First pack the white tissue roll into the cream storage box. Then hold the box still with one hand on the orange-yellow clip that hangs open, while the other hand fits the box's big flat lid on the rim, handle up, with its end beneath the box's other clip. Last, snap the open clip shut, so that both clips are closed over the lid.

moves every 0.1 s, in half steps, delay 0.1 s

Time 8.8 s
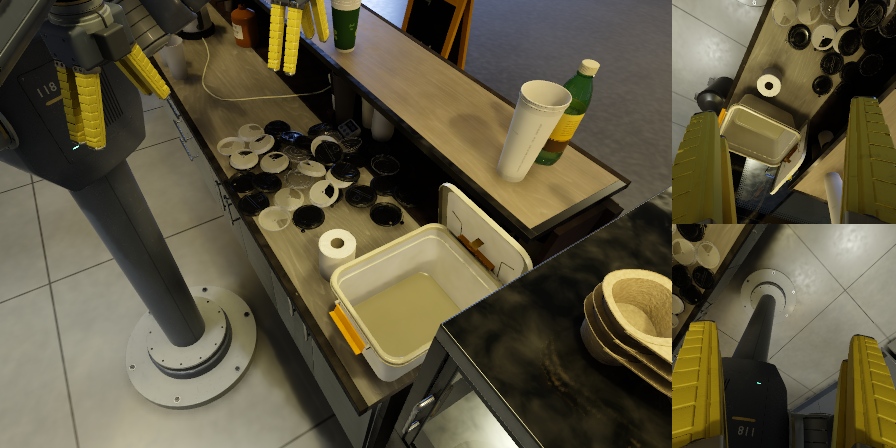C550 R426595378500600500461500408110e404566300 L489595428500600500539500592110e485556512

hold
L503512497500496500500
L506530492500490500500
L511554484500484500500
L517574475500476500500
L518590471500470500500
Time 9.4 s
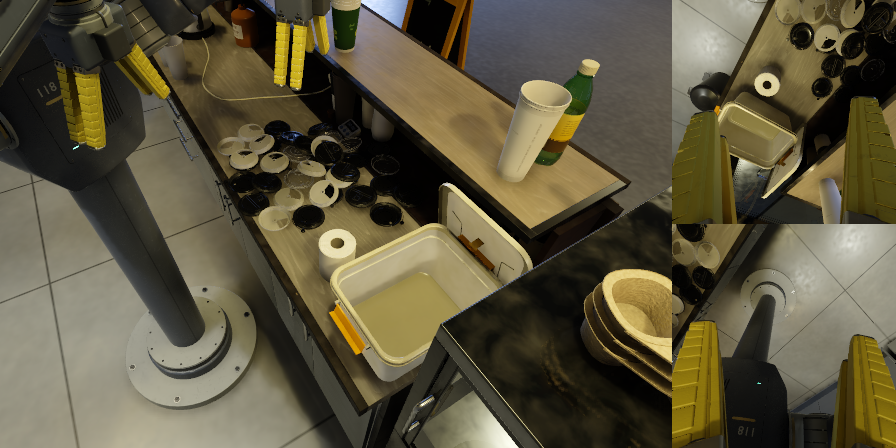C550 R426595378500600500461500408110e404566300 L490603426500600500531500595110e487559511

L519598470500468500500
L519598470500468500500
L521600470500468500500
L521600470499468498500
L521600470499468498500
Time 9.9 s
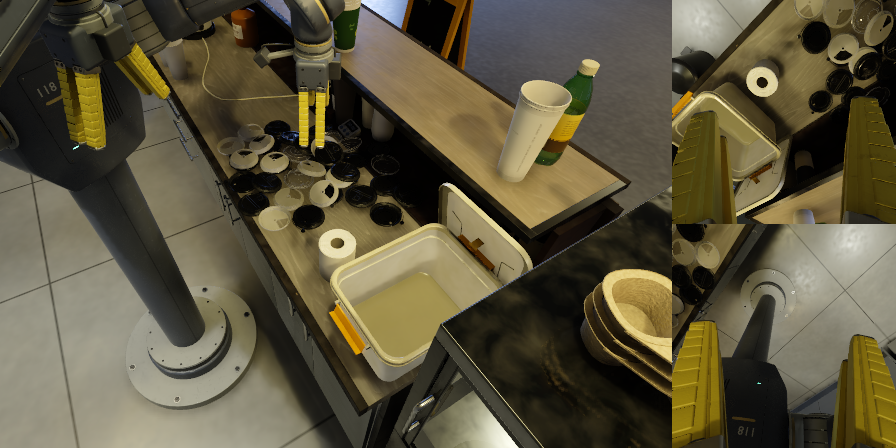C550 R426595378500600500461500408110e404566300 L496629418500600501502499600110e495574504

L521598470497468499500
L521598470498468501500
L519600470500470500500
L519600470499470498500e515574470
L521598470499472498500e511576471
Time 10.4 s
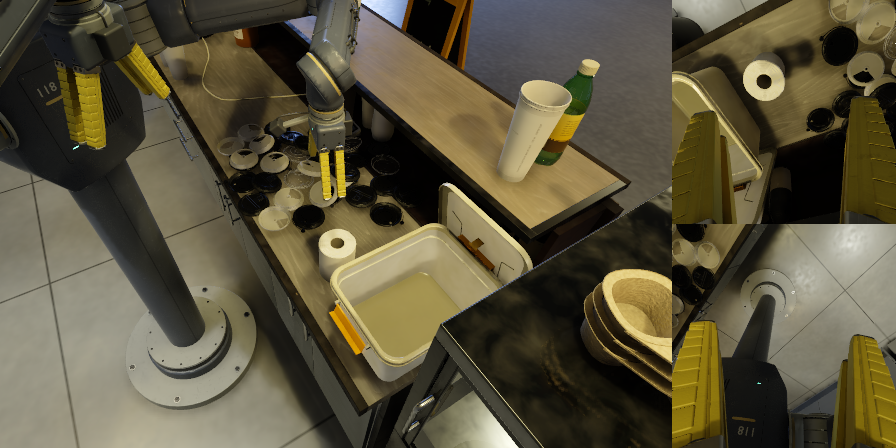C550 R426595378500600500461500408110e404566300 L501655409500600501474499596110e500591496

L521598470497474499500
L519596470499476498500
L516588473500478500500
L514568478500482500500
L512548485497488499500
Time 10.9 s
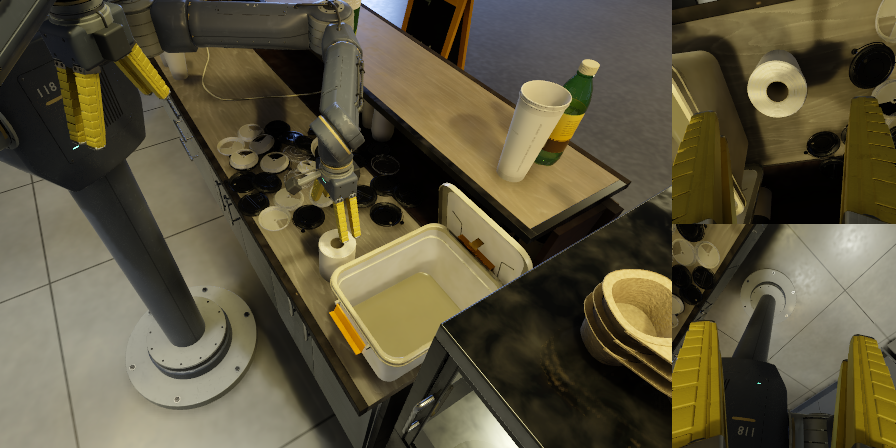C550 R426595378500600500461500408110e404566300 L506680402499600501452499588110e502609488

L506526492
L501510497499498498500
hold
hold
L501502502
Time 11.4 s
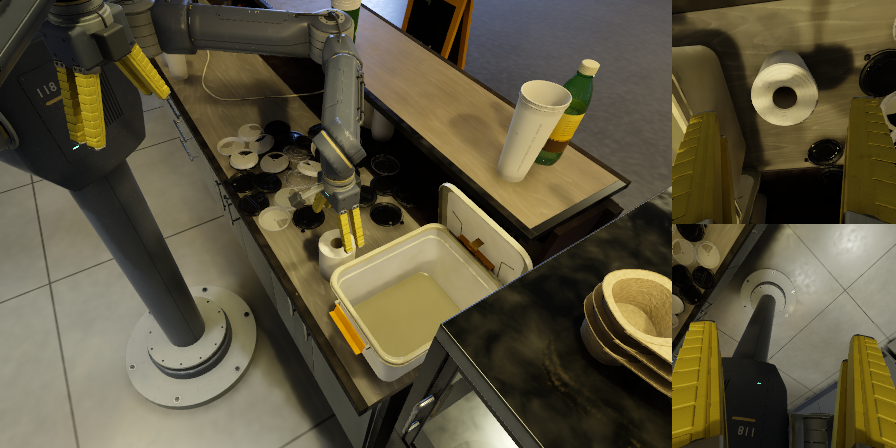C550 R426595378500600500461500408110e404566300 L507685400500600500449500586110e502614485

L501516502
L500534500
L500554500
L503568501
L501574502
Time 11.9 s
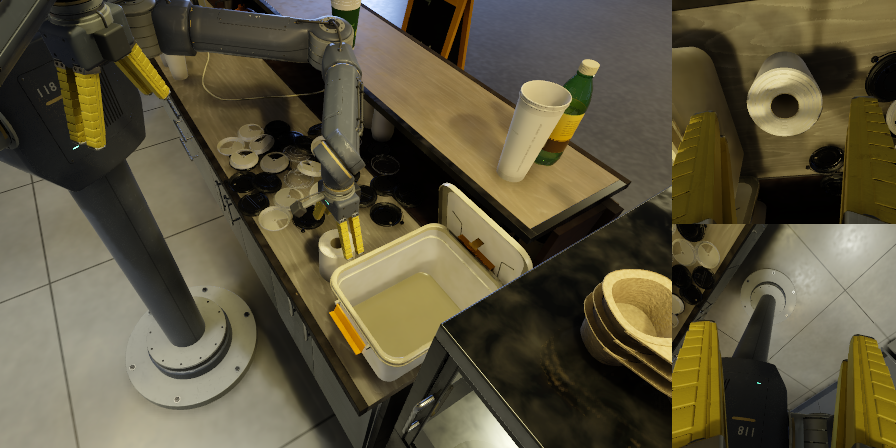C550 R426595378500600500461500408110e404566300 L507693401500600500449500586110e502618485

L501570502498500501472
L500552500
L500534500
L500518500
hold
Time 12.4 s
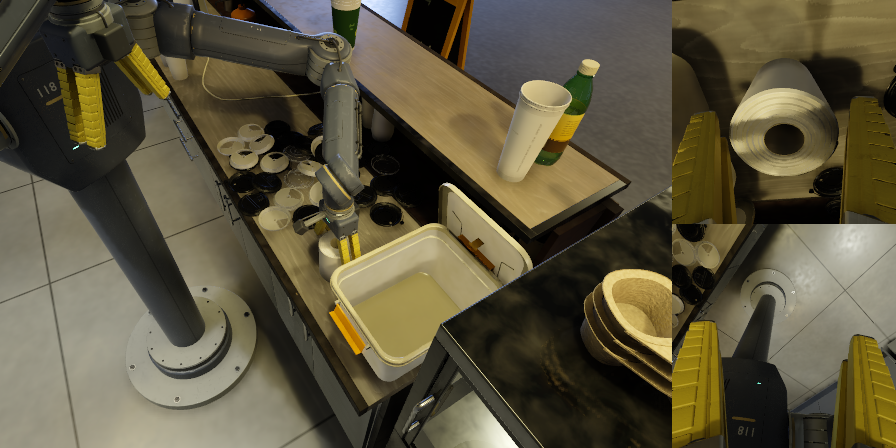C550 R426595378500600500461500408110e404566300 L507707401500600500449500586102e501628484

hold
hold
hold
hold
hold
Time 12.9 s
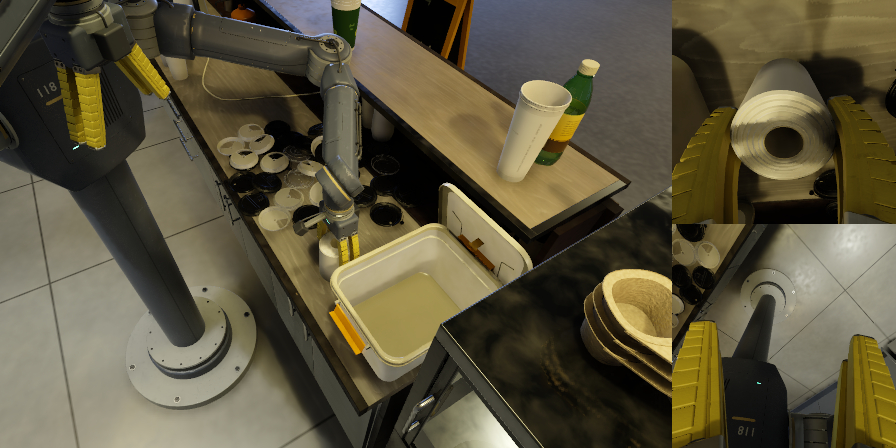C550 R426595378500600500461500408110e404566300 L507708401500600500449500586081e501628485

L501478497
L503454495500500500497e504476499
L505424490e506458498
L505406490e507444496
L506390487e506432492
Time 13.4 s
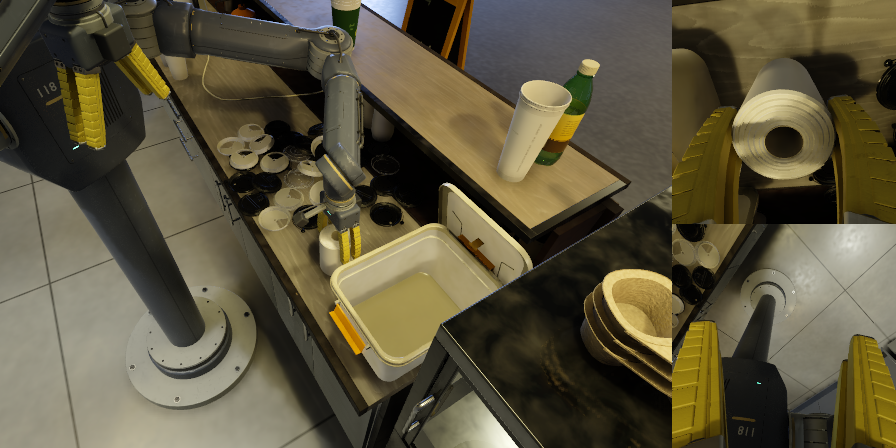C550 R426595378500600500461500408110e404566300 L508696400500600499449501586081e501623484

L506390487e503430491
L508390487e501430489
L509390484e499430484
L519400468
L529418448
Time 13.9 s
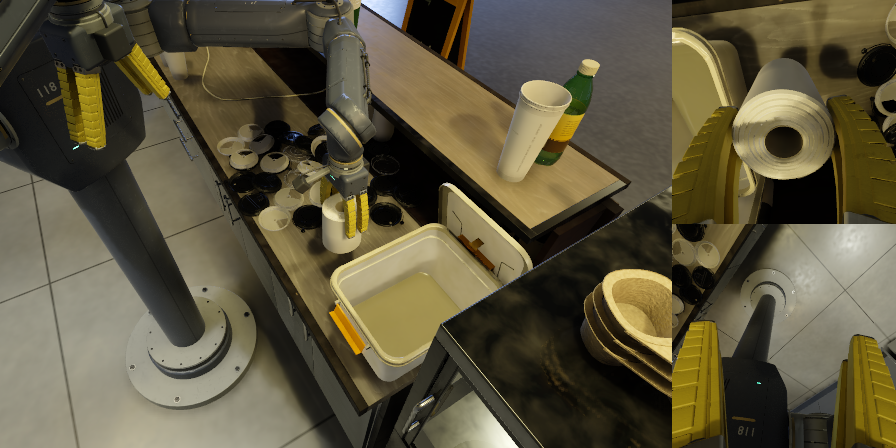C550 R426595378500600500461500408110e404566300 L510667396500600499449500586081e502605482

L543452426
L552482411
L556500403
L556504403
L550504411
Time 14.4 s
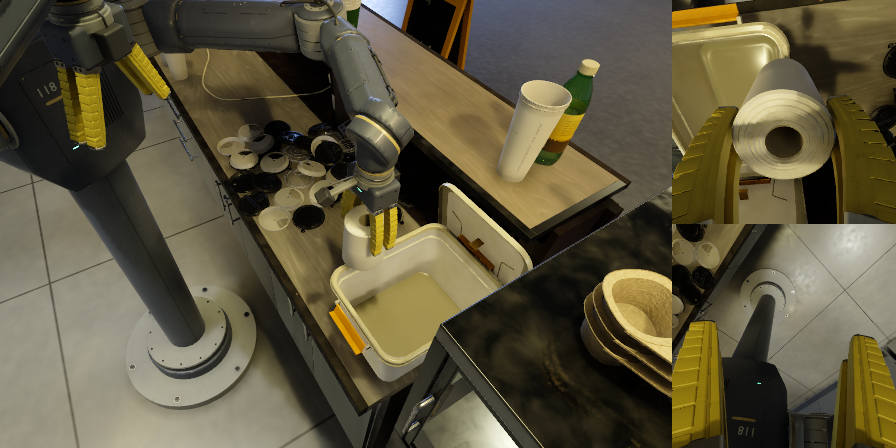C550 R426595378500600500461500408110e404566300 L524659372499600500449499586081e496597453

L547506421
L538504437
L527504455
L515504476
hold
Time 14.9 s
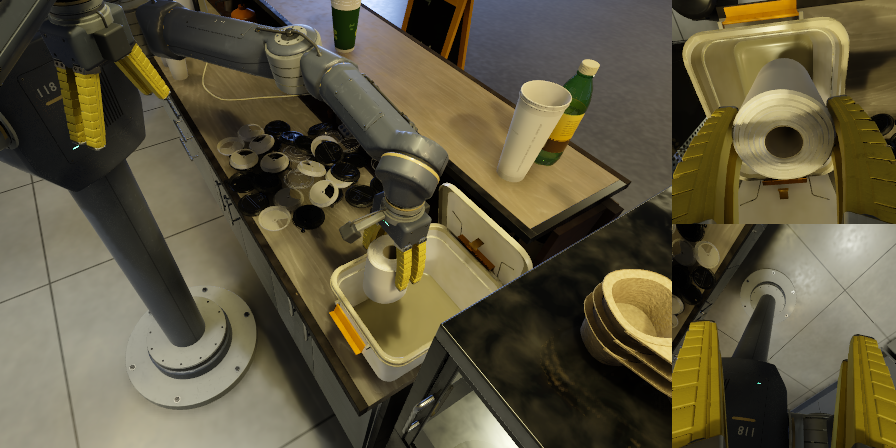C550 R426595378500600500461500408110e404566300 L532659358499600500449500586081e487600432

hold
hold
L500520500
L500546500
L501576502
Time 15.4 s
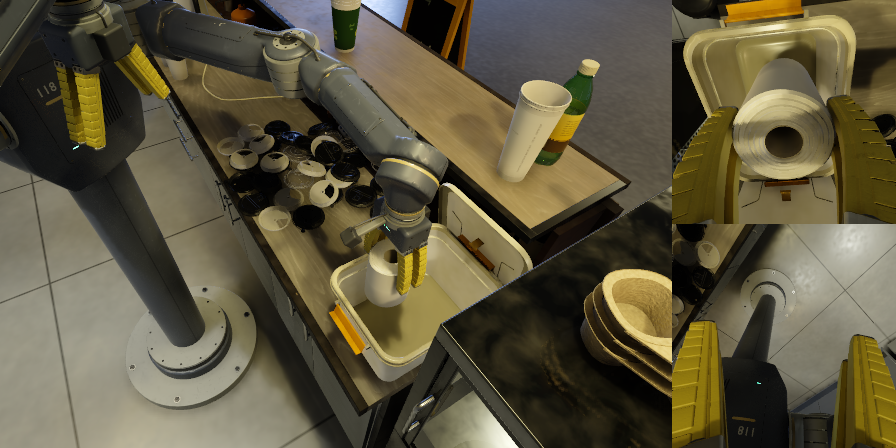C550 R426595378500600500461500408110e404566300 L532662357500600500449500586081e486601430

L503596501
L500610500
L499610498
L500600500
L501588502
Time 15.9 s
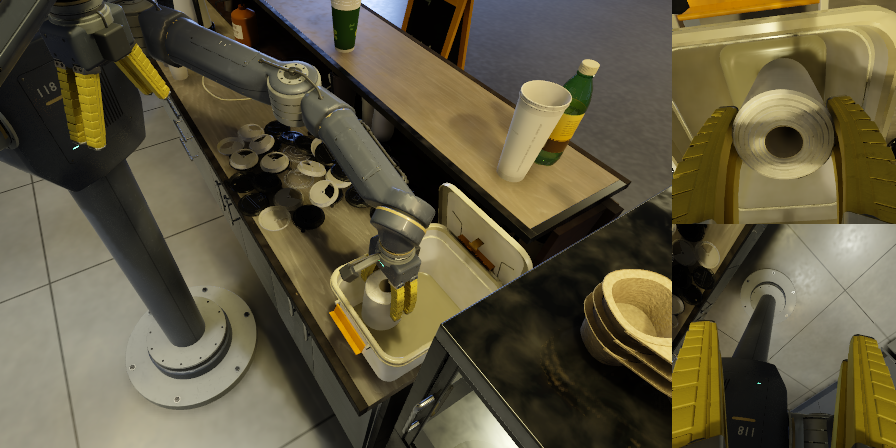C550 R426595378500600500461500408110e404566300 L532688357499600500449500586081e485616429

L500572500
L499558498499500498521
L502544499
L502534499
L500520500
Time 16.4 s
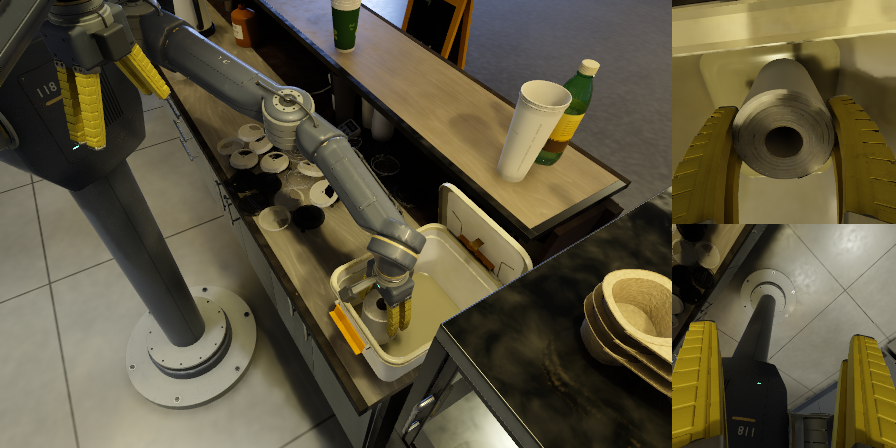C550 R426595378500600500461500408110e404566300 L532705358500600500448500586081e481628425

hold
hold
hold
hold
hold
L500478500
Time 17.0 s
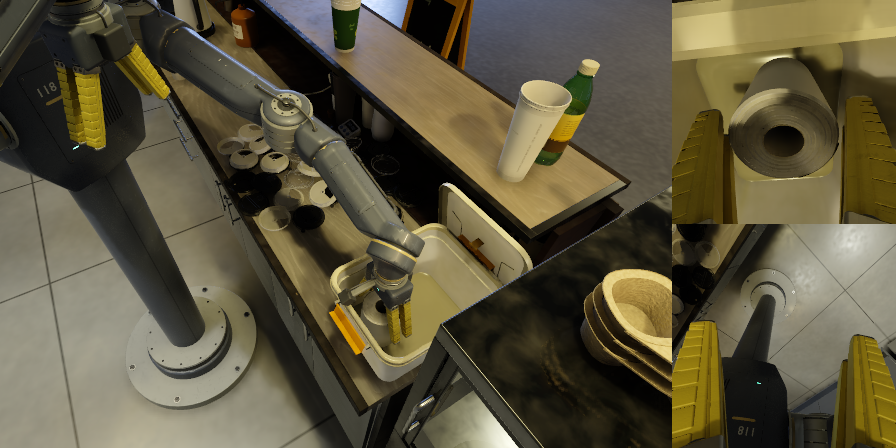C550 R426595378500600500461500408110e404566300 L532707358500600500449500586104e480629424

L500454500
L500422500
L498404501e519446519
L500390500
L498390501499500503490
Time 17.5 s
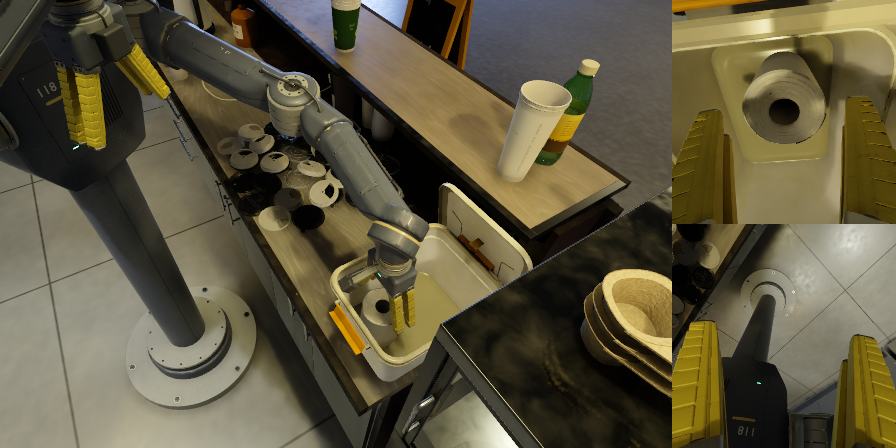C550 R426595378500600500461500408110e404566300 L532689358501600500448501586104e486617430

L496400501491496510500
L491416503483492518479
L487440506476488523500
L485458505473486526468
L485472505473486526500
